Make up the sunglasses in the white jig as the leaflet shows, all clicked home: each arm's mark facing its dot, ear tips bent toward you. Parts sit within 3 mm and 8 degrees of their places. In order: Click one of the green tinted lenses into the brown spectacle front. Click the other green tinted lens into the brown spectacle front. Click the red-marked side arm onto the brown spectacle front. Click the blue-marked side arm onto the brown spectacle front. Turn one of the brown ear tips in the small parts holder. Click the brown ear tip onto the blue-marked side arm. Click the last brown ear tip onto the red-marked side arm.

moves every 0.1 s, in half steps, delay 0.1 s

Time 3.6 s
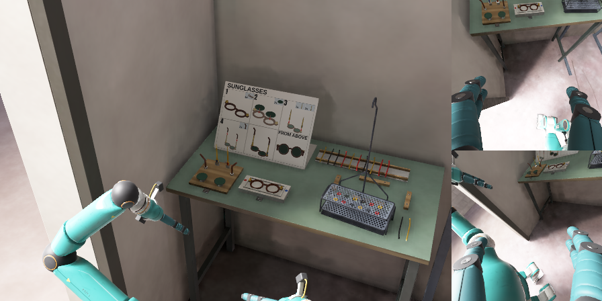C536 R521764448461558572591537519127t500425646i512574647m488574647e594783388 L447767524534583544580500439126t500575645i512426647m488426647e373770493

hold
R500496500 L500496500
R498488499e497490501 L498488499e499490502
R498478499e497480501 L498478499e498480503
R498470499e497472498 L498470499e498472503
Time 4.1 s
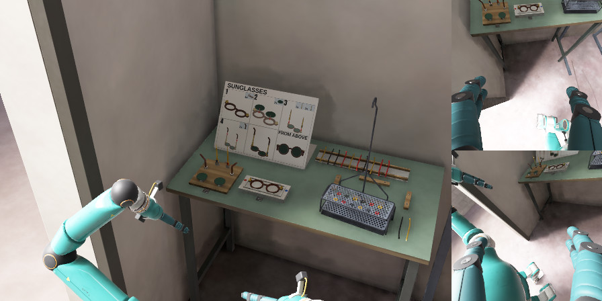C536 R521762448461558572591537520127t500425646i512574647m488574647e594781388 L447765524534583544580500439126t500575645i512426647m488426647e373769493

R498462499e495464497 L500462500e501464503
R500452500501500498500e494458498 L500452500e503458502
R500448500e493456500 L500448500501500498500e505456503
R500456500e494460498 L500454500e501460503
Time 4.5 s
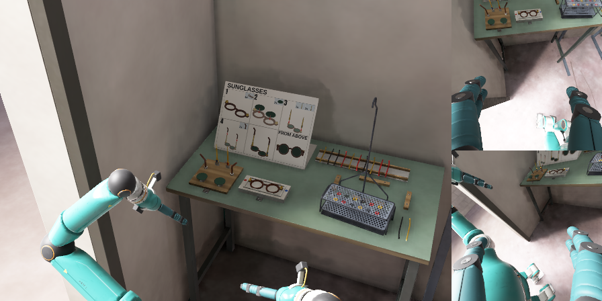C536 R520753447461558572591536520127t500425646i512574647m488574647e593774387 L447756524534583544580500440126t500575645i512426647m488426647e374761494

R498460499e496462495 L498460499e499460502
R498456499e495458494 L499456497e501458503
R500456500e496460492 L500458500e499458502
R500460500e496460492 L500458500e498458499
